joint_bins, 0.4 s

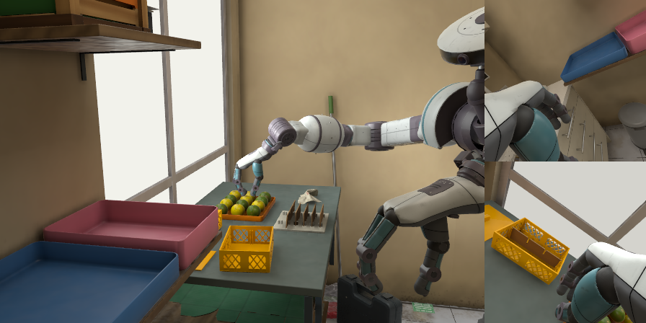R joints 51 76 -19 112 52 -68 45, 690 -529 143, 3 -1 -100, 96 -27 4, 13, tips 21 41 153, 33 74 154, 9 75 154. L joints 132 106 -93 136 62 -62 44, 536 488 273, 21 3 -98, -97 -13 -21, 59, tips 21 -18 154, 34 -97 155, 9 -98 155. Torso joints 415. Base. Camera 788 1090 574, -5 -98 -19, -100 5 -2

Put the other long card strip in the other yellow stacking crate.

100 193 111 146 147 183 165 28 128 128 128 128 128 128 128 128 128 128 128 128 128 128 128 128 128 128 128 128 128 128 128 128 128 128 128 128 128 128
